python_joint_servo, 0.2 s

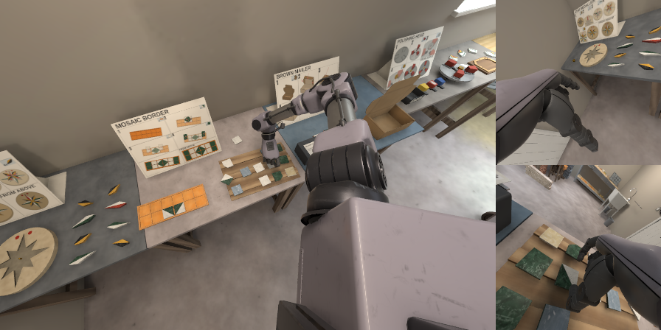R joints -42 74 90 110 -70 -135, 146 -546 52, 1 1 -100, -42 91 0, 31, tips 15 15 110, 24 78 111, 5 43 74, -11 40 66, -27 38 59. L joints 27 -1 109 -1 -99 0, 563 266 289, 0 0 -100, -100 0 0, 72, tips 15 12 123, 26 -105 125, 5 -44 74, -11 -40 66, -27 -38 60. Torso joints 573. Base. Head -78 61. Camera 173 -64 848, 10 -47 -88, -98 -20 0
right.servo_j([-0.728, 1.299, 1.568, 1.927, -1.215, -2.351])
right.gripper.move(0.031)
right.move_thumb(0.015, 0.015, 0.110)
right.move_index(0.024, 0.078, 0.111)
right.move_middle(0.005, 0.043, 0.074)
right.move_ring(-0.011, 0.040, 0.066)
right.move_little(-0.027, 0.038, 0.059)
left.servo_j([0.470, -0.014, 1.906, -0.014, -1.731, -0.004])
left.gripper.move(0.072)
left.move_thumb(0.015, 0.012, 0.123)
left.move_index(0.026, -0.105, 0.125)
left.move_middle(0.005, -0.044, 0.074)
left.move_ring(-0.011, -0.040, 0.066)
left.move_little(-0.027, -0.038, 0.060)
torso.move(0.573)
base.move(0.000, 0.000, 0.000)
head.move(-1.369, 1.067)

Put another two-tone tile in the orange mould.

right.servo_j([-0.694, 1.256, 1.556, 1.871, -1.252, -2.338])
right.move_index(0.023, 0.079, 0.111)
right.move_ring(-0.012, 0.040, 0.065)
right.move_little(-0.027, 0.038, 0.060)
left.servo_j([0.470, -0.016, 1.906, -0.016, -1.730, -0.005])
left.move_index(0.026, -0.104, 0.124)
left.move_middle(0.005, -0.044, 0.075)
left.move_ring(-0.011, -0.040, 0.067)
head.move(-1.367, 1.067)
